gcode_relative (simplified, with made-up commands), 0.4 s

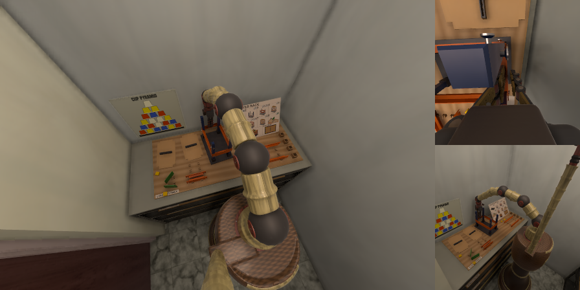R 802 29 143, -1 -1 -100, 100 8 -1, 12. Base. Camera 49 174 1053, 51 -14 -85, -26 -96 0

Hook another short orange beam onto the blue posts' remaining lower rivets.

G91 G1 X-0.7 Y-0.3 Z7.3 A0.0 B0.0 C0.0 S20.0
M100 (base) 0.1 0.0 -0.1
